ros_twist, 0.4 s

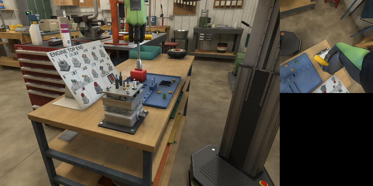R 630 -167 1162, -29 -52 -81, 38 71 -59, 15, tips 15 33 123, 21 62 125, 4 62 124, -12 61 122. Base. Camera 995 399 1240, -50 -76 -42, -84 55 -1

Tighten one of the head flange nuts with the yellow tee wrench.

twist: {linear: {x: 0.003, y: -0.001, z: -0.080}, angular: {x: 0.00, y: 0.01, z: 0.01}}
gripper: {position: 0.000}
thumb: {thumb_x: 0.000, thumb_y: 0.000, thumb_z: 0.000}
index: {index_x: 0.000, index_y: 0.000, index_z: 0.000}
middle: {middle_x: 0.000, middle_y: 0.000, middle_z: 0.000}
ring: {ring_x: 0.000, ring_y: 0.000, ring_z: 0.000}
cmd_vel: {linear: {x: 0.000, y: 0.000}, angular: {z: 0.000}}
